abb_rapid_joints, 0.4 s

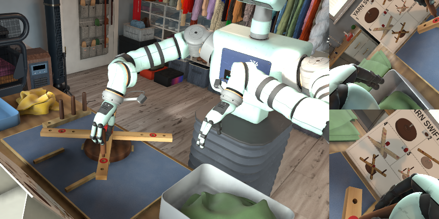R joints 60 47 -40 99 74 -94 70, 586 -167 154, -1 -1 -100, 98 17 -1, 10, tips 13 28 104, 17 51 104, 3 50 104. L joints 84 50 -65 138 99 -127 145, 394 77 204, 0 -1 -100, -100 1 0, 81, tips 13 10 103, 18 -89 104, 3 -90 105. Torso joints 236. Base. Camera 1075 446 678, -69 -56 -46, -66 74 9
T_ROB_R: MoveAbsJ [59.5,47.0,-39.6,98.9,73.8,-94.4,69.8], vmax, fine, tool0;
T_ROB_R: g_MoveTo 9.5;
T_ROB_R: Set_thumb [12.9,28.1,103.8];
T_ROB_R: Set_index [17.1,50.5,104.3];
T_ROB_R: Set_middle [2.7,49.9,104.2];
T_ROB_L: MoveAbsJ [83.5,49.8,-65.0,138.0,98.9,-126.9,144.7], vmax, fine, tool0;
T_ROB_L: g_MoveTo 80.6;
T_ROB_L: Set_thumb [12.8,10.3,103.3];
T_ROB_L: Set_index [17.8,-89.0,104.3];
T_ROB_L: Set_middle [3.5,-89.5,105.3];
Set_torso [236.4];
Set_base [0.0,0.0,0.0];

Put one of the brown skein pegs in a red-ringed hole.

T_ROB_R: MoveAbsJ [59.4,46.3,-40.0,98.8,72.9,-94.1,70.3], vmax, fine, tool0;
T_ROB_R: g_MoveTo 0.0;
T_ROB_R: Set_thumb [13.0,36.3,101.7];
T_ROB_R: Set_index [17.2,47.2,103.4];
T_ROB_R: Set_middle [3.3,45.7,102.3];
T_ROB_L: MoveAbsJ [83.5,49.8,-65.0,138.1,98.8,-126.9,144.6], vmax, fine, tool0;
